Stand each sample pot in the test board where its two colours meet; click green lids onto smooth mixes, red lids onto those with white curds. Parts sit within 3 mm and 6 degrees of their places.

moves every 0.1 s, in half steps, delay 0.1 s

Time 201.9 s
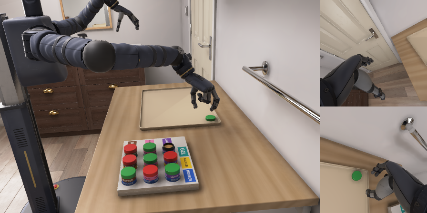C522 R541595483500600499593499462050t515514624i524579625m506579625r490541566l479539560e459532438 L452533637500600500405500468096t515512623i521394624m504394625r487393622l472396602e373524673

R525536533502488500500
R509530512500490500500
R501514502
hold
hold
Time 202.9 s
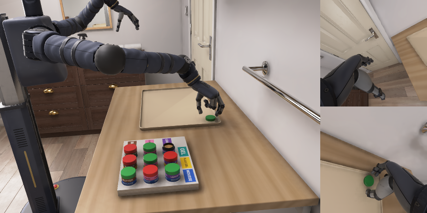C522 R544605488500600500595500469050t515514624i524579625m506579625r490541566l479539560e462536443 L452533637500600500405500468096t515512623i521394624m504394625r487393622l472396602e373524673

R500514500
R498508500
R496508501
R494508501
R489508504
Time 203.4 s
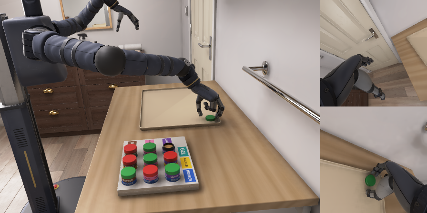C522 R544606488501600500595499468051t515514624i524581625m506579625r490541566l479539560e461537443 L452533637500600500405500468096t515512623i521394624m504394625r487393622l472396602e373524673

R483508504501500502500
R480508506
R480502506
R480500506m501500501
R484500507
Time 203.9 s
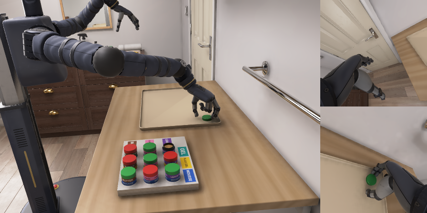C522 R539607489500600500595500468050t515514624i524580625m506580625r490541566l479539560e460537441 L452533637500600500405500468096t515512623i521394624m504394625r487393622l472396602e373524673

R491496504i500499500
R498492500
R511492496
R522494493
R518498494
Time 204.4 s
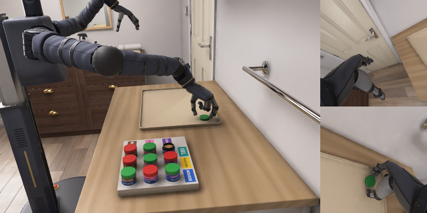C522 R541605489500600500595500468050t515514624i524579625m507579626r490541566l479539560e460537442 L452533637500600500405500468096t515512623i521394624m504394625r487393622l472396602e373524673

hold
hold
hold
R496504501
R494508501
R496514501
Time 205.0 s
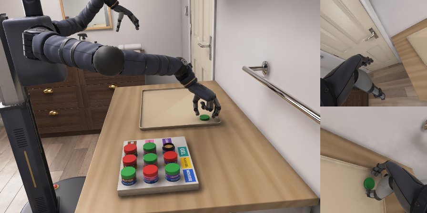C522 R541606489500600501595500468050t515514624i524579625m507579626r490541566l479539560e460537442 L452533637500600500405500468096t515512623i521394624m504394625r487393622l472396602e373524673

R498516500
R498510500
hold
Rm499500500
hold
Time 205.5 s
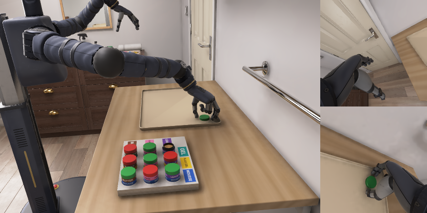C522 R540608489500600501595500468050t515515624i524579625m506580626r490541566l479539560e460538442 L452533637500600500405500468096t515512623i521394624m504394625r487393622l472396602e373524673

Rt500504500i500496500m499495499
Rt500505500i500495500
Ri500495500m500495500
Rt500504500i500494500m500496500
R500502500t500504500i500494500m500496500
Rt500504500m500495500
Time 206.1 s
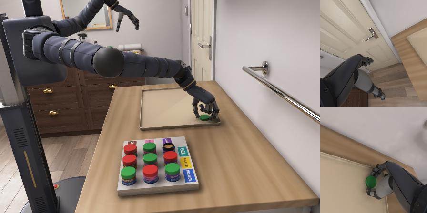C522 R540608489500600501595500468037t516520624i524573626m506572625r490541566l479539560e460538442 L452533637500600500405500468096t515512623i521394624m504394625r487393622l472396602e373524673

Rt499500500m501500500
Rt501516497i499491498m500493498r500500499l500500499
Rt503532489i498483495m500486494r500500497l500500497
Rt504541483i497479493m499481492l501500497
R500498500t504536486i497481494m499483493r500500497
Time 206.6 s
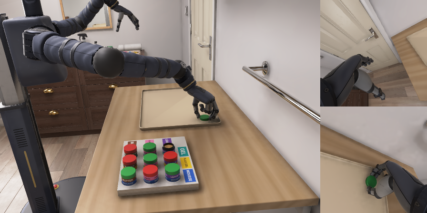C522 R540608489500600501595500468032t515524624i524571625m506571624r490541563l479539557e460538442 L452533637500600500405500468096t515512623i521394624m504394625r487393622l472396602e373524673

R500482500500502500500t503534488m499482494r500500497l501501498
R499460498500504500500t503530490i498483496m500484495l500500498
R493438486500508500500t502525493i499486497m501488497r500500497l500500498
R484430472500512500500t502519495i499489498m501491498l500500498
R472438452500512500500t501513497i498492498m500493498r500501497l500501498
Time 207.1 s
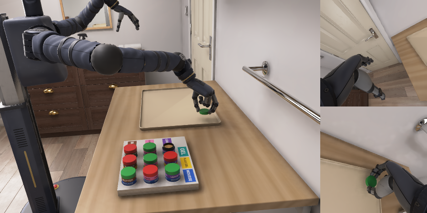C522 R538595485500600500592500462033t515523624i525571626m506571625r490541559l479540554e458534438 L452533637500600500405500468096t515512623i521394624m504394625r487393622l472396602e373524673

R460456433500512500500t501510498i498494499m500495498l500501498
R452474417500514502500t501507499i499495499m500496499r500501498l500501498
R447490410500514502500t501510498i499494499m500495498
R444496407500512500500t501515497i499492499m500493498r499501499l500501499
R444500405500512500500t501518496i499491498m500492498
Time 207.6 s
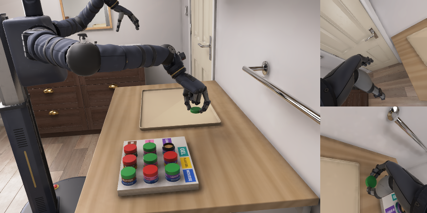C522 R524590461501600500587500451034t515522624i524570626m506571625r490542556l478541551e443531422 L452533637500600500405500468096t515512623i521394624m504394625r487393622l472396602e373524673

R444500405500512502500t502519495m500491497r499501499
R444500405500512502500t502518496m500492498
R444500407500514500500t502516496
R446502407500514500500m500493498
R446502407500512500500i499492498
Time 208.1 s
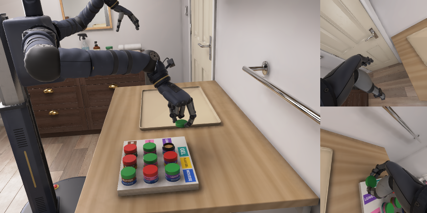C522 R511590438501600500581500441033t515522624i524570626m506571625r489543556l478542551e422529409 L452533637500600500405500468096t515512623i521394624m504394625r487393622l472396602e373524673

R449504412500512502500t501515497
R460508433500514502500
R475510457500512500500t501517496m500492497
R488508481500508500500
hold
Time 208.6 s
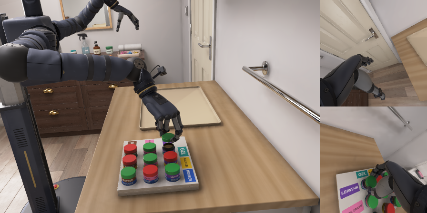C522 R501592422500600500574500433033t515522624i524570625m506570625r489543556l478542551e410527405 L452533637500600500405500468096t515512623i521394624m504394625r487393622l472396602e373524673

Rt502518496i498491498
R500500500
R500502500t502519495
R502510500m500492497
R502518500
